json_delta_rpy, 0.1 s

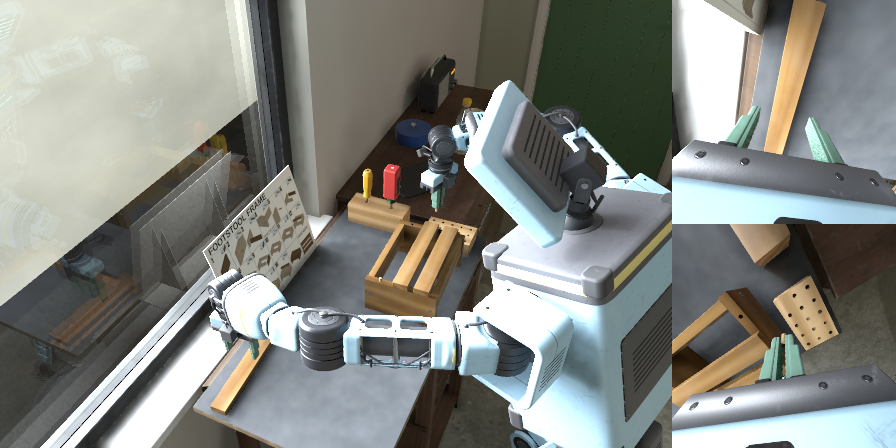R 550 -207 1020, -1 0 -100, 1 -100 0, 6. L 588 493 928, -1 -1 -100, -92 -39 1, 64. Base. Camera -294 955 2078, 58 -52 -62, -69 -72 -4

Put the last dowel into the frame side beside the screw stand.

{"right": {"position": {"x": 9.0, "y": 15.4, "z": -2.3}, "rotation": {"roll": 0.1, "pitch": -0.2, "yaw": 0.0}, "grip": 0.00}}
